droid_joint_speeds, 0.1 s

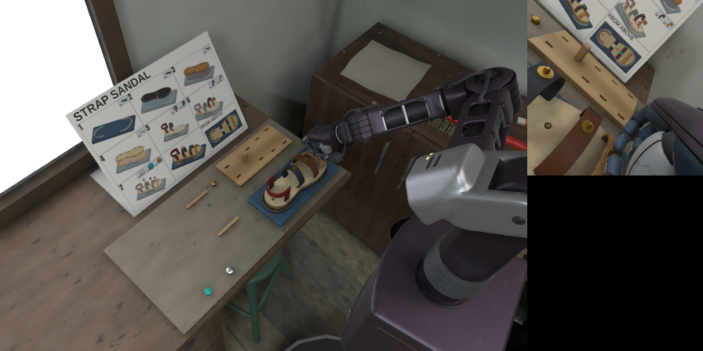R joints 67 92 -102 117 31 -35 68, 383 -394 70, 1 0 -100, 99 -16 1, 0, tips 15 32 87, 16 51 89, 5 36 56, -8 33 50, -18 33 46. Torso joints 733. Base. Camera 137 290 960, 30 -50 -81, -84 -54 3

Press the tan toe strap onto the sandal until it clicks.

[0.04, 0.09, 0.10, 0.07, 0.24, -0.03, -0.26, 0.85, -0.006, -0.037, 0.005, -0.006, 0.033, 0.009, 0.000, 0.000, 0.013, 0.001, -0.001, 0.012, -0.002, 0.001, 0.012, 0.001, 0.000, 0.000, 0.00]
